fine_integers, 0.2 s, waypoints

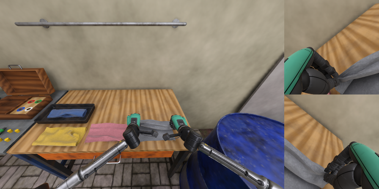R 477 -190 867, 41 0 -91, 91 2 41, 0, tips 16 36 125, 21 49 125, 4 49 125, -13 47 122, -27 49 109. L 487 30 870, 40 0 -92, -92 -1 -40, 0, tips 16 -39 125, 20 -53 126, 3 -52 125, -13 -47 121, -27 -49 109. Base. Head 0 34. Camera 112 0 1390, 79 0 -61, 0 -100 0
47736,-19049,86731,19732,20056,4177,0,1599,3615,12464,2101,4892,12521,397,4913,12503,-1294,4665,12197,-2726,4931,10876,48687,2993,86966,-20052,19869,-4143,0,1649,-3868,12478,2046,-5285,12631,334,-5158,12507,-1276,-4694,12123,-2744,-4871,10925,0,0,0,-10,6014

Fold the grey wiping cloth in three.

47852,-19048,86582,19736,20060,4167,0,1986,7173,10685,1876,2956,11565,499,4051,12048,-1294,4659,12198,-2718,4927,10876,48686,2984,86939,-20054,19870,-4138,0,1986,-7369,10674,1923,-3095,11615,482,-4308,12098,-1272,-4722,12161,-2745,-4866,10925,5,0,0,-13,6010
